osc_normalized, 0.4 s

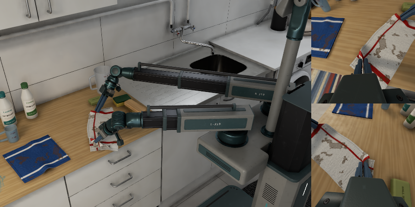R 726 488 44, -5 63 -77, 100 9 1, 4. L 501 622 43, 61 17 -78, 26 -96 -1, 6. Camera -625 1175 1073, 65 -53 -55, -63 -78 0

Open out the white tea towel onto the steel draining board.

[0.002, -0.001, 0.244, -0.011, -0.001, -0.001, 1.00, 0.002, -0.003, 0.249, -0.004, 0.013, 0.000, 0.97]
